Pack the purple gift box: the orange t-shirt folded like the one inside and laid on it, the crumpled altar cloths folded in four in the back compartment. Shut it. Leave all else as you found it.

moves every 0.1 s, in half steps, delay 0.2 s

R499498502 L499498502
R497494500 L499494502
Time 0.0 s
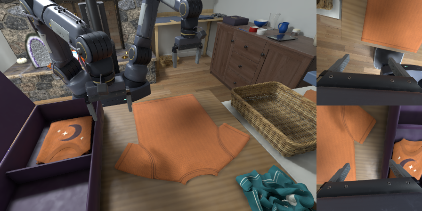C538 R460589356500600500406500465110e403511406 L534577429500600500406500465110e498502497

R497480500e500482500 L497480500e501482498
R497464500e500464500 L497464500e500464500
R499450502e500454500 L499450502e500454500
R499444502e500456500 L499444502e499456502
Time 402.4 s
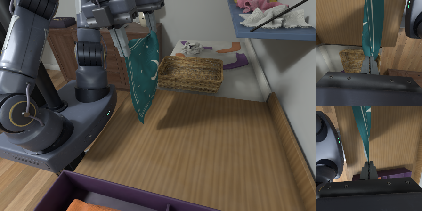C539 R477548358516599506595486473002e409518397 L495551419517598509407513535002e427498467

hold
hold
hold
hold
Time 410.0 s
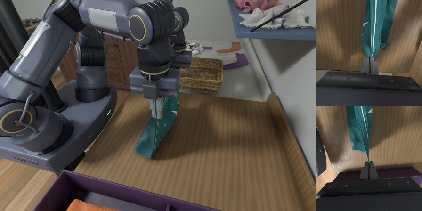C539 R497580335501600499596499473002e438523387 L514593395499600496405500531002e451496424

R510446510495500495500 L502466498481498505500
R510442510493500495500 L504468499479498506500
R512440512493500495500 L504470499477498506500
R516440513495500495500e500498498 L507474497476498508500
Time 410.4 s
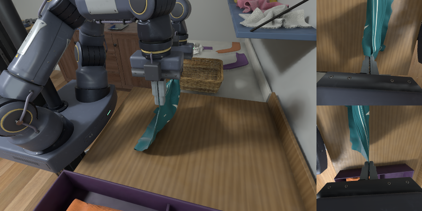C539 R500569337504600495596495473002e436521387 L515587395495598483404500529002e451496431

R518440515495500495500e503498496 L507482497474498508500
R520440514493500495500 L507492495472498507500
R522440516493500493500 L510498490470498509500
R525438519493500493500 L513500482468500510500
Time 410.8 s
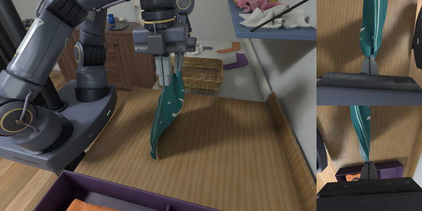C539 R504557340507599490596490473002e436520386 L517583395490593465404500528002e454497436

R527440521493500493500 L514502476468500509500
R527442521493500493500 L515502472468500509500
R525446521493502493500 L512502468466500508500
R521454518493502493500 L510502467466500508500
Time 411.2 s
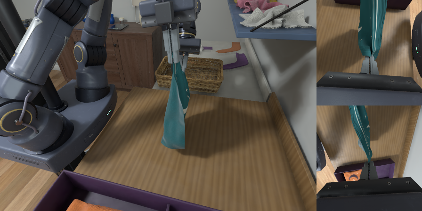C539 R510544345512598485595484473002e437519383 L520584390484582445404500528002e461500437

R518462515495500495500 L504504466468498509500
R514466515495500495500 L498504467468498510500e535524500
R512472512497500495500 L494506464468500509500
R508474512497500495500 L494508462466500508500
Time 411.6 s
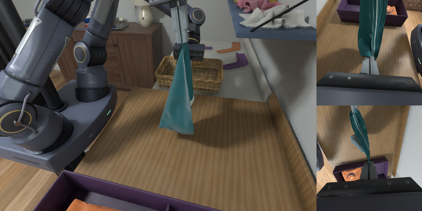C539 R514536348516597480594479473002e440518379 L521585383479565427404500527002e468505439

R506480509497500495500 L494508462470500507500
R505482509 L494510462472500507500
R503486505498500498500 L494510464477500506500
R504490503498500498500 L493508470481500507500
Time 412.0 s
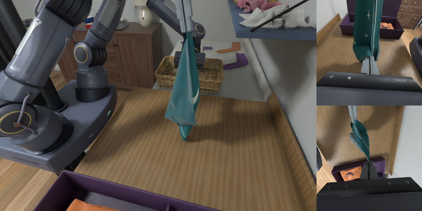C539 R516532351518596477593476474002e441518377 L521587376476546414404500528002e475510439

R500494502498500498500 L493504481489500504500
hold
hold
L498498500
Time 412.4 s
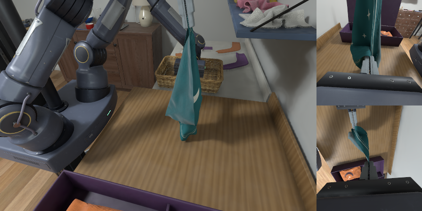C539 R517531352519595476593475474002e442518377 L520588371474537411404500527002e479513439

hold
L498498500500500498510
L498500500500500498507
L498500500500500500514
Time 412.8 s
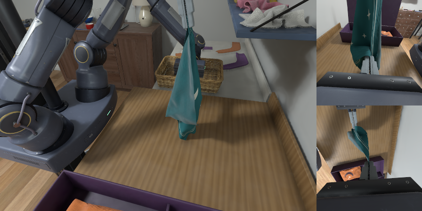C539 R517531352519595476593475474002e442518377 L520588372475537411404500527002e479513439

hold
L498498500498500500523
L498498500496498499500
L498498502496498501523
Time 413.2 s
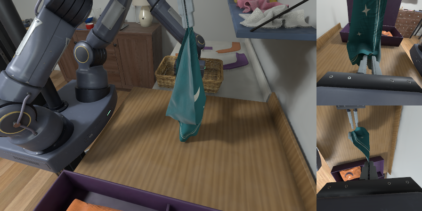C539 R517530352519595476593475474002e442518377 L520588372475536410404500527007e479513439

L499500506493500503500
L502504511489500502500
L505510519487500502500
L505514527487500504503
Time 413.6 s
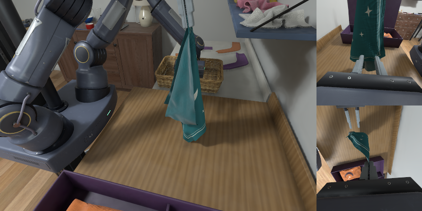C539 R517530352519595477593475474002e442518377 L521588373475531408404500527030e481515441

L506516534487500504500
L506518536487500504500
L507518532489500502500
L506516525491500503500e519526505
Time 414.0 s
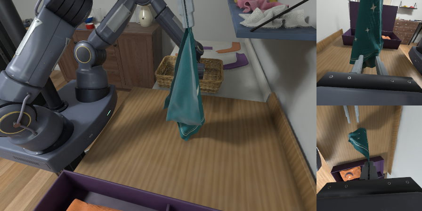C539 R517530352519595477593475474002e442518377 L523592380474522406404500527033e486521445

L501508514
L499500504
hold
hold
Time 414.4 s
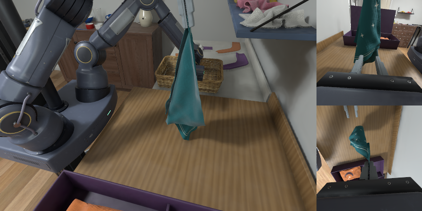C539 R517530352519595476593475474002e442518377 L524594384474518405404500527033e488524445

hold
hold
hold
hold
